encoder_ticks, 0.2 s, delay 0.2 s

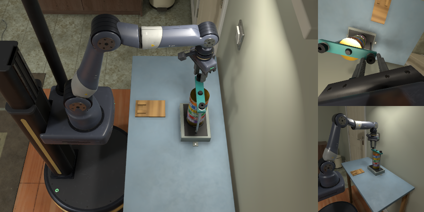R joints -7 30 62 0 88 -25, 548 56 272, 0 0 -100, -52 85 0, 35. Torso joints 428. Base. Camera 390 -737 1284, 0 54 -84, 100 1 1
1974,2387,2749,2049,3055,1765,35,428,0,0,2048

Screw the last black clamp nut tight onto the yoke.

1975,2385,2753,2050,3049,1182,35,428,0,0,2048
